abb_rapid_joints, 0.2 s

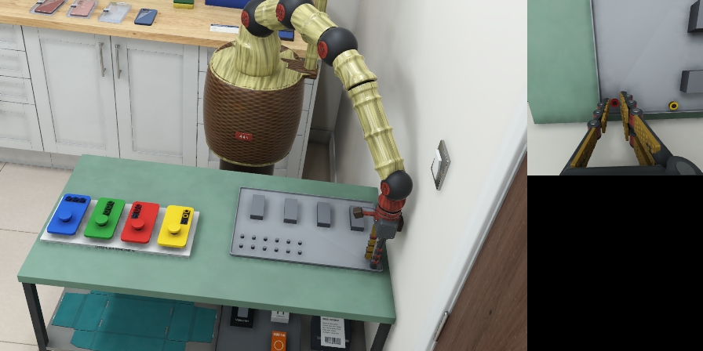R joints -37 62 21 47 0 50 -57, 646 472 28, 0 0 -100, -100 -8 0, 21. Torso joints 300. Base. Camera 1853 208 1220, -78 -6 -62, -14 99 9
MoveAbsJ [-37.4,61.8,20.9,47.1,-0.1,49.9,-56.9], vmax, fine, tool0;
g_MoveTo 20.8;
Set_torso [299.7];
Set_base [0.0,0.0,0.0];

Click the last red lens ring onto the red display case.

MoveAbsJ [-37.5,61.9,21.0,47.0,-0.1,49.5,-56.9], vmax, fine, tool0;
g_MoveTo 21.0;
Set_base [0.1,0.0,0.0];
